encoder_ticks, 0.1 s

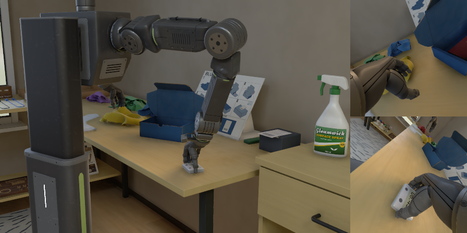R joints 27 95 -101 120 52 7 -15, 190 -333 14, 0 0 -100, 57 82 0, 64, tips 13 1 105, 18 77 105, 3 77 105, -11 77 102, -23 82 89. L joints 99 66 -135 122 26 -39 96, 459 245 126, 0 -17 -98, -100 -1 0, 45, tips 13 -11 105, 18 -68 105, 3 -68 106, -10 -69 102, -23 -70 92. Torso joints 796. Base. Camera -928 -1033 478, 81 55 -21, 56 -83 0
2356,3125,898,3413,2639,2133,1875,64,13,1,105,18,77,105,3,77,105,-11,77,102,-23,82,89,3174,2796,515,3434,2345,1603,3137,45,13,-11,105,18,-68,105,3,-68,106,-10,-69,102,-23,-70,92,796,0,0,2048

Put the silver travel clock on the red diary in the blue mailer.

2356,3125,898,3413,2640,2133,1874,49,14,37,100,18,56,104,3,67,104,-10,72,102,-23,79,90,3174,2795,515,3434,2345,1603,3137,44,13,-11,105,19,-68,105,3,-68,106,-10,-69,102,-23,-71,92,796,0,0,2048
